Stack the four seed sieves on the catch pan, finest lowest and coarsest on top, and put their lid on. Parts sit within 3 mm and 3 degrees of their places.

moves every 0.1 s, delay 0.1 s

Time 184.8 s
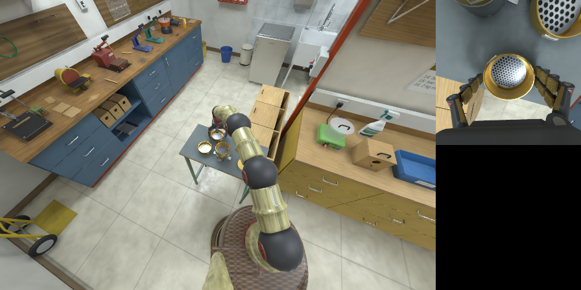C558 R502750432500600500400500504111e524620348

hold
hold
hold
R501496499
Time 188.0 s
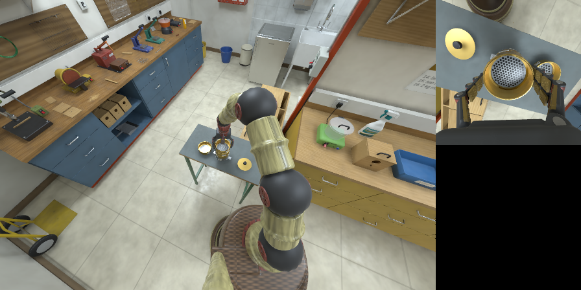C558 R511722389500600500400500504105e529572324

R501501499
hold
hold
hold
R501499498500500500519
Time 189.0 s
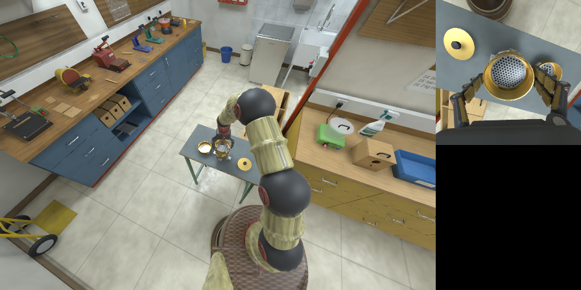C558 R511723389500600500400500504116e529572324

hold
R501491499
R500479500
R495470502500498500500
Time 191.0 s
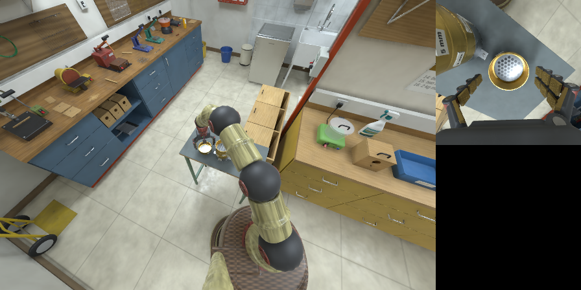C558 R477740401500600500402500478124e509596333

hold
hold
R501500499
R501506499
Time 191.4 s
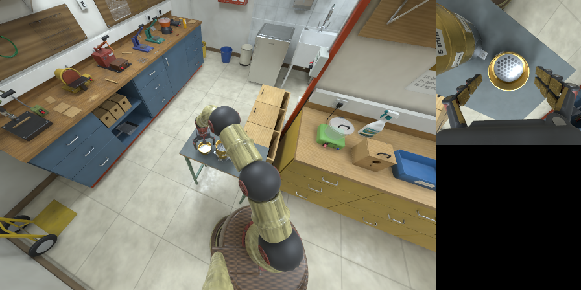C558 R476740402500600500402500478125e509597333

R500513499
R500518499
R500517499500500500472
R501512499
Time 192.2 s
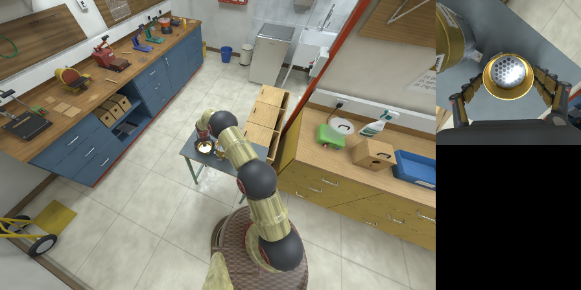C558 R476749402500600500402500478110e508604335

hold
hold
hold
R501496499
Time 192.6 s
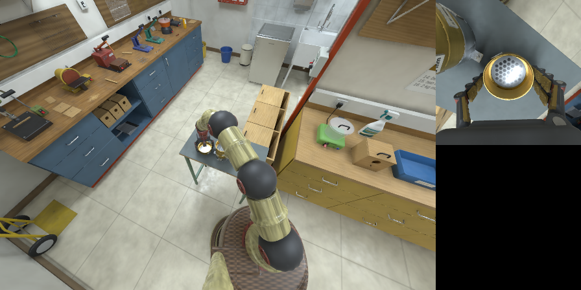C558 R476749402500600500402500478106e508604336

R501492499
R501481499
R501469499
R501454499500503500500
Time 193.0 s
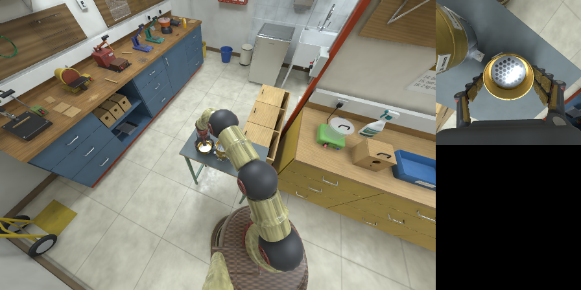C558 R476745401500600500402500478106e508602334

R501446498500505500500
R501441500500506500500
R502442499500506500500
R509444496499506500500
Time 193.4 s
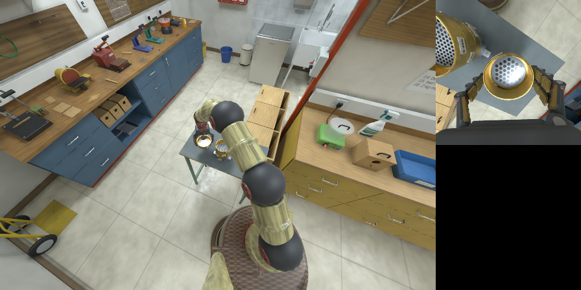C558 R476725402500600501401500484106e510588330

R518448493499506500500
R532458488499506500500
R543468484500506500500
R550480481500506500500
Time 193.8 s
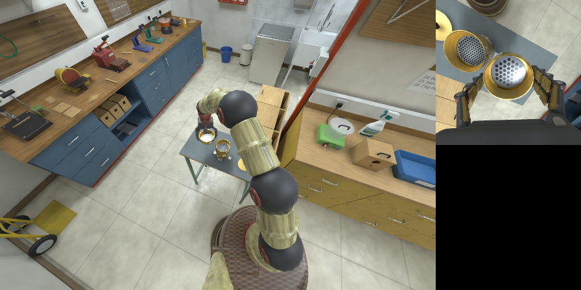C558 R488705397499600501400499494106e520570321

R551488480499507499500
R549498480499507499500
R543505483500506499500
R530513488
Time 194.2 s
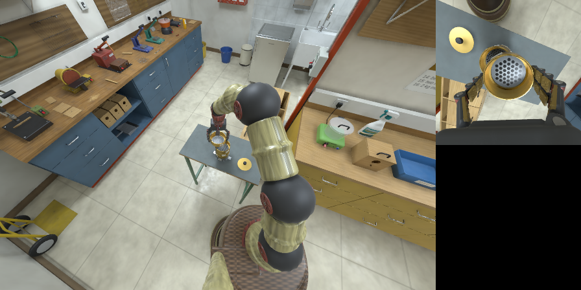C558 R506704390499600500400499503106e529563317

R516515493
R506510496
R502503498
hold
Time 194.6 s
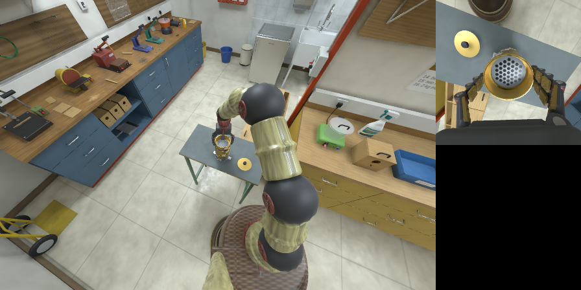C558 R510709389500600500400500504106e530564318

hold
hold
hold
R501499500
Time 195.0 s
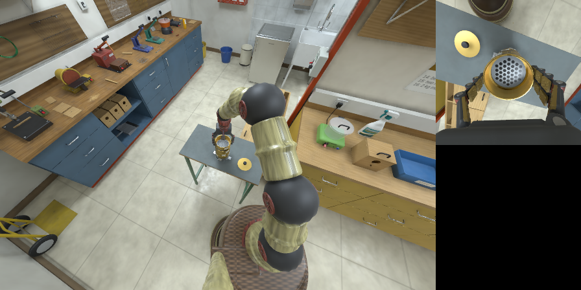C558 R510709389500600500400500504106e530564318

R501501500
R501503499
R501504499
R501504499
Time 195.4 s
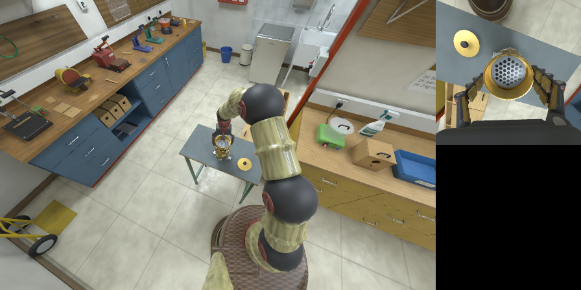C558 R511710389500600500400500504106e530565318

R501504499
R501504498
R501503498
R501501499
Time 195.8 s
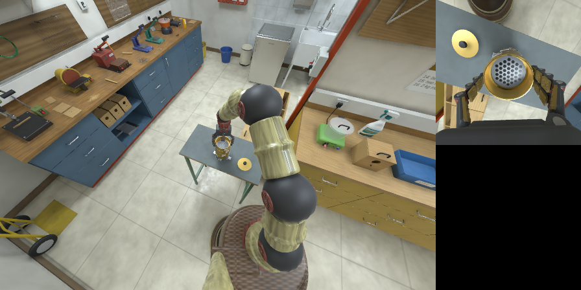C558 R510713389500600500400500504106e530567319

R501500499
hold
hold
R501498499
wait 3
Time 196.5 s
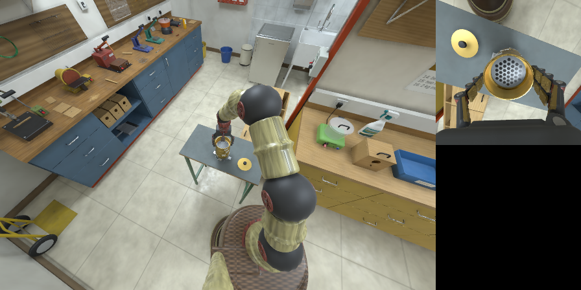C558 R510713389500600500400500504106e530567320

hold
hold
hold
hold
R501498499500500500518
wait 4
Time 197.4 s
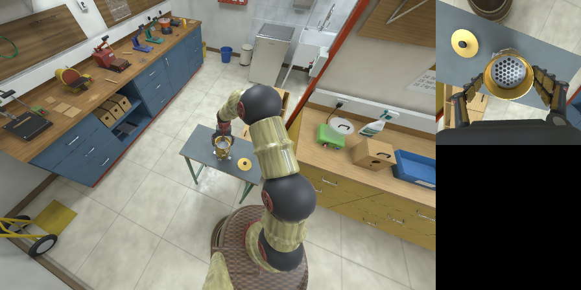C558 R510713389500600500400500504117e530567320

hold
R501497498
R502487498
R504475497
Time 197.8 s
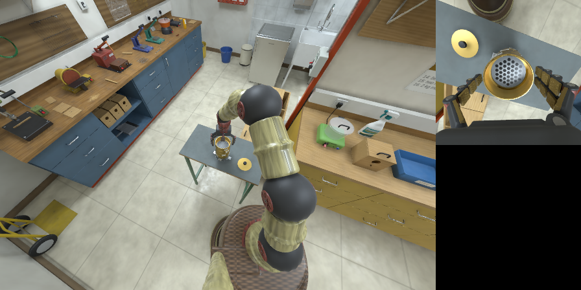C558 R510713389500600500400500504124e530567320

R513466494
R523465488500500500460
R536473483500500500460
R545484478499500500460
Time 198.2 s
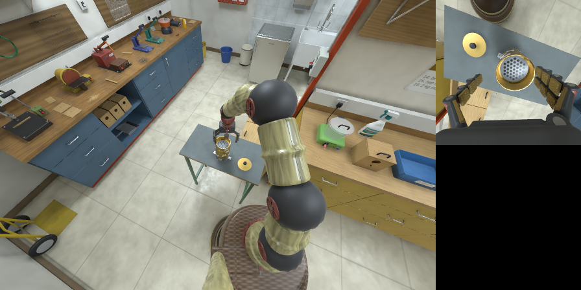C558 R517700386500600501400500504124e534559313

R551498475
R551505476
R550513475499500499460
R548516477500500499460
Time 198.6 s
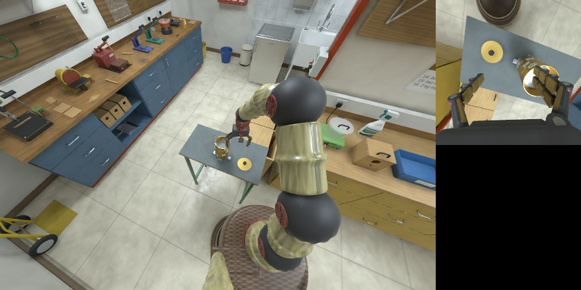C558 R536700377499600500400499504113e543553307

R542525479500500499460
R533533483500500499460
R520544488500500499460
R509550495500500500462
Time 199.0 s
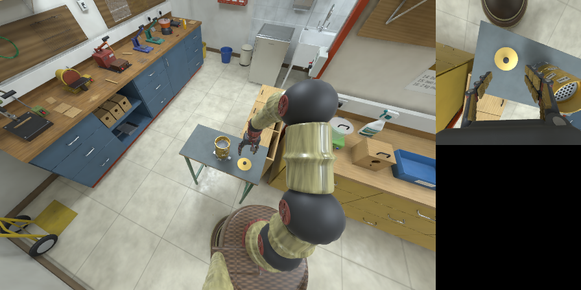C558 R552714370500600500400500504072e551558312

R502553498
R501551499
R500540498
R500526498
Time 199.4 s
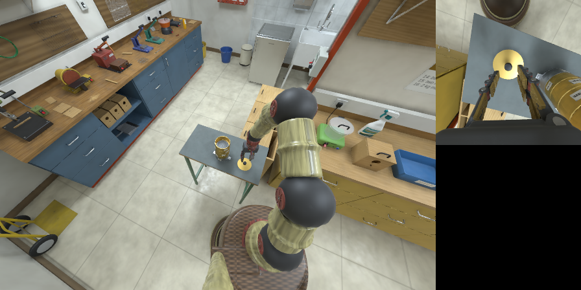C558 R553735369500600499400500504044e552572322

R500513498
R501505498
R501500500
hold
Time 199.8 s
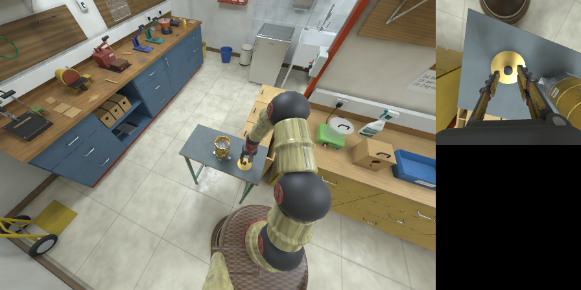C558 R552739369500600500400500504044e552575324

R501499500
hold
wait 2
R501505499
R502511499
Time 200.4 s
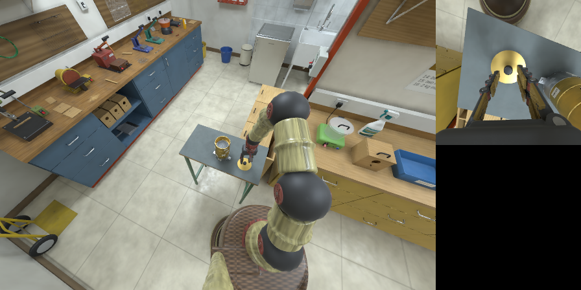C558 R552739369500600500400500504044e552576325

R502515499
R501514499500500500470
R501511498
R501506498
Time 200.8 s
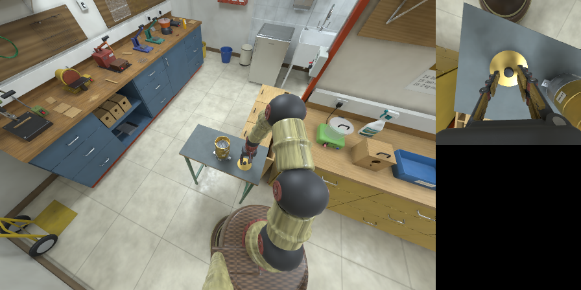C558 R553746369500600499400500504044e552581328

R501501499
hold
hold
hold
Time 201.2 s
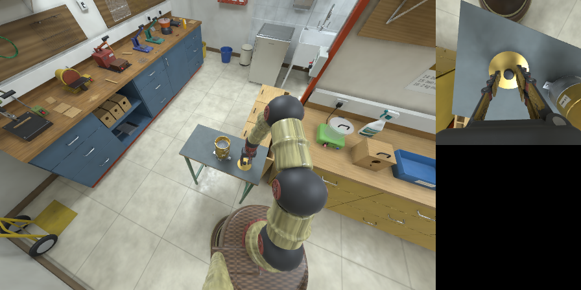C558 R553747369500600500400500504035e552581328

hold
hold
R501496499
R501492499
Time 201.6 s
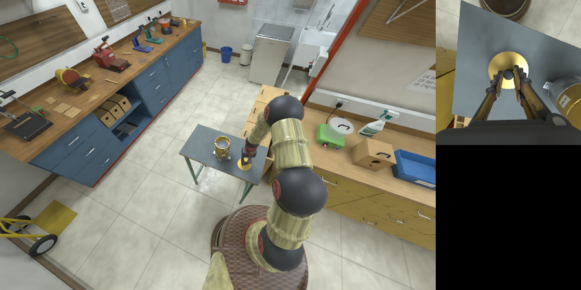C558 R553747369500600500400500504025e552581328

R501482499
R501470499
R500456500
R500447499
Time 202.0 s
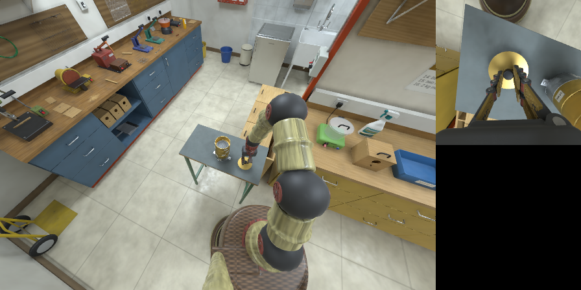C558 R553741369500600500400500504024e552576325

R499443501
R498443501
R495444503
R490445505
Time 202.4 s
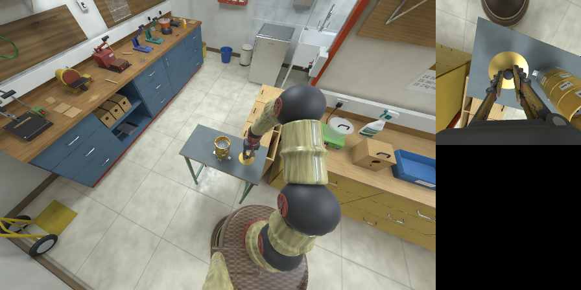C558 R552719369500600500400500504024e551561314

R481449509
R472455513500500500500
R463467518
R456479521
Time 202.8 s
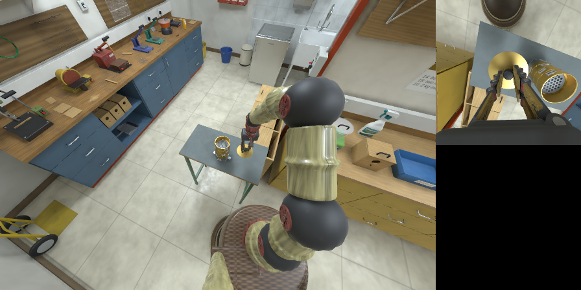C558 R545699373500600500400500504024e548551304

R452490522
R451495523
R453500521
R457503519
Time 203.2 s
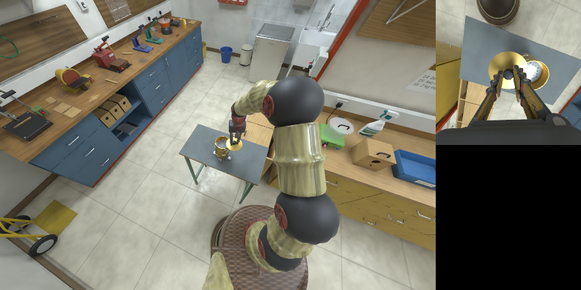C558 R526694382501600500400501504024e539553307

R466505514
R477506509
R490504504
hold
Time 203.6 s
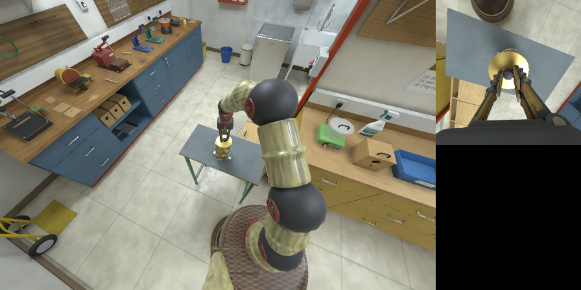C558 R512696388501600500400501504024e533558312

hold
hold
hold
R500501499
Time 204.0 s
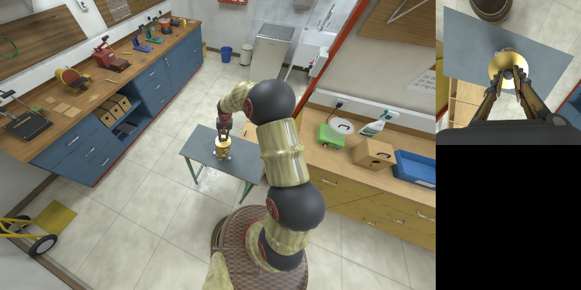C558 R511697389500600500400500504024e532558312

R500503499
R500504498
R501503498
R501503498
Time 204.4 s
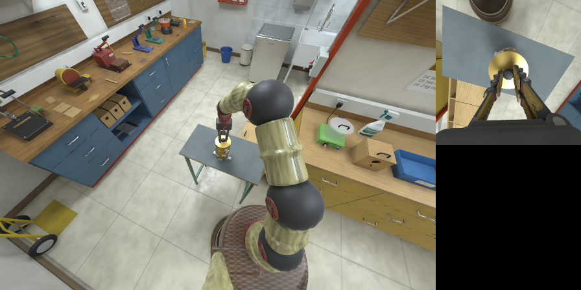C558 R510699389500600500400500504024e532559313

R501504498
R501503499
R501502499
hold
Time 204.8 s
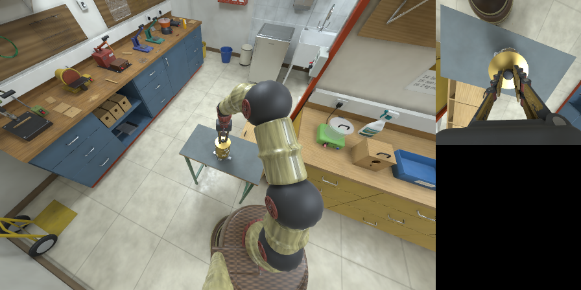C558 R510701389500600500400500504024e531560314

hold
R501500498500500500520
hold
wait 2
R501499499
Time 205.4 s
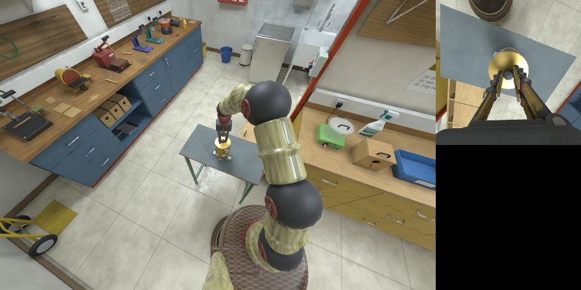C558 R510702389500600500400500504029e531561315

hold
hold
hold
R501495498500500500536
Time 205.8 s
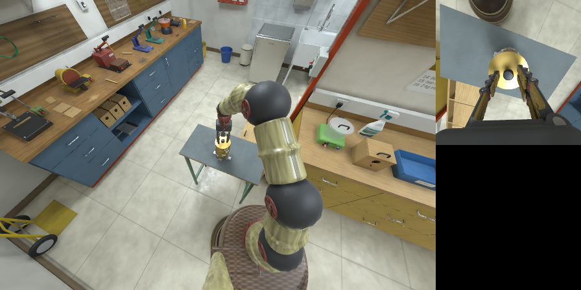C558 R510701389500600500400500504044e531561314

R501484498
R501470496
R501457489
R500452481
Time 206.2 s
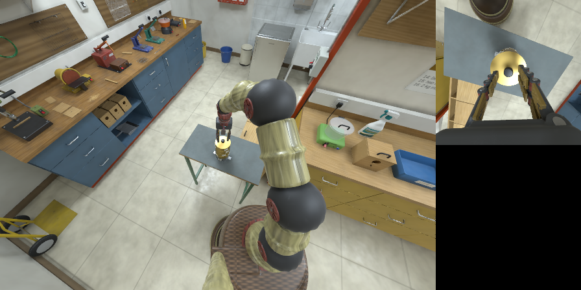C558 R511692387500600500400500504057e533555308

R500460479
R500473481
R500488488
hold
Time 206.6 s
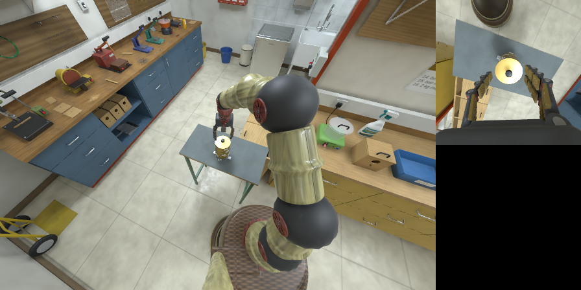C558 R510680381500600501400500504080e534548300

hold
hold
R502498498
hold
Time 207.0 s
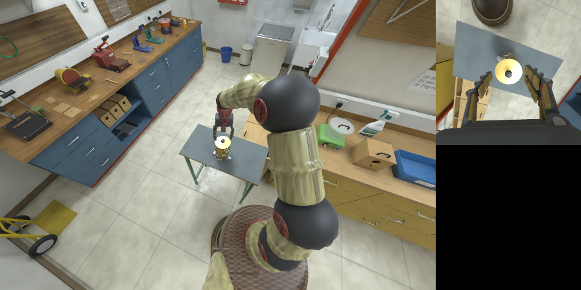C558 R510680380500600500400500504080e534548299

hold
hold
hold
hold
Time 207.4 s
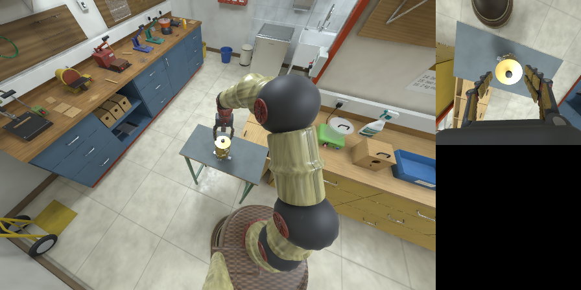C558 R510680380500600500400500504080e534548300

hold
hold
hold
hold
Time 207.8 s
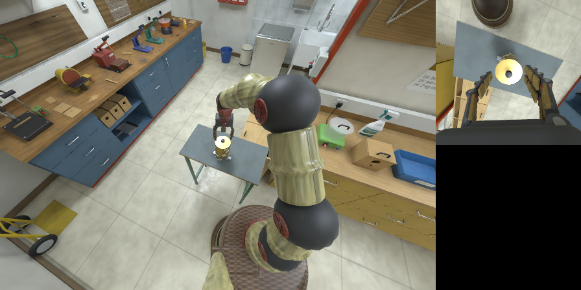C558 R510680380500600500400500504080e534548300

hold
hold
hold
hold
